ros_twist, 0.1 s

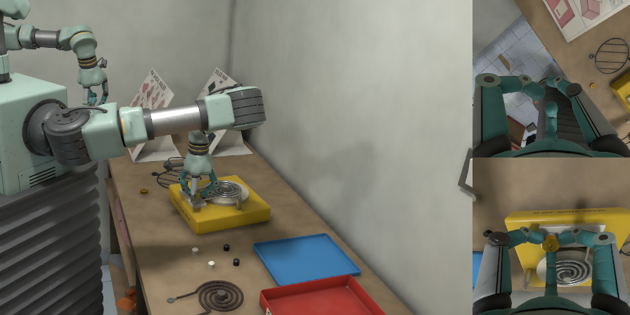R 440 -267 81, 0 0 -100, 91 42 0, 25, tips 0 -21 133, 18 10 132, -17 10 133. L 536 216 239, 26 0 -97, 68 -71 18, 10, tips 0 -1 147, 16 -9 108, -17 -9 108. Base. Camera -585 -945 756, 81 44 -40, 50 -86 8

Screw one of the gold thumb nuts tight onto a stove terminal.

right_twist: {linear: {x: 0.000, y: 0.000, z: 0.000}, angular: {x: -0.02, y: -0.03, z: -1.41}}
right_gripper: {position: 0.021}
right_thumb: {thumb_x: 0.000, thumb_y: -0.019, thumb_z: 0.001}
right_index: {index_x: 0.000, index_y: 0.000, index_z: 0.000}
right_middle: {middle_x: 0.000, middle_y: 0.000, middle_z: 0.000}
left_twist: {linear: {x: 0.000, y: 0.000, z: 0.000}, angular: {x: 0.00, y: 0.00, z: 0.00}}
left_gripper: {position: 0.010}
left_thumb: {thumb_x: 0.000, thumb_y: 0.000, thumb_z: 0.000}
left_index: {index_x: 0.000, index_y: 0.000, index_z: 0.000}
left_middle: {middle_x: 0.000, middle_y: 0.000, middle_z: 0.000}
cmd_vel: {linear: {x: 0.000, y: 0.000}, angular: {z: 0.00}}
